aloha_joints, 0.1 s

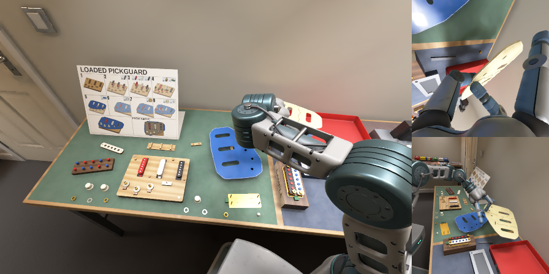R joints 28 -107 28 83 69 38 27, 543 264 175, 74 -10 -67, 66 -10 74, 0, tips 0 -16 158, 124 0 138, 0 -13 130, -124 0 139. Torso joints 474. Base. Head 35 50. Camera 3 207 641, 52 36 -77, 57 -82 0
[0.490, -1.866, 0.485, 1.447, 1.212, 0.656, 0.469, 0.00, 0.000, -0.016, 0.158, 0.124, 0.000, 0.138, 0.000, -0.013, 0.130, -0.124, 0.000, 0.139, 0.474, 0.000, 0.000, 0.000, 0.606, 0.880]

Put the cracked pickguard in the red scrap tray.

[0.467, -1.824, 0.435, 1.430, 1.242, 0.675, 0.383, 0.00, 0.000, 0.017, 0.136, 0.124, 0.000, 0.138, 0.000, -0.025, 0.120, -0.124, 0.000, 0.138, 0.474, 0.000, 0.000, 0.000, 0.605, 0.880]
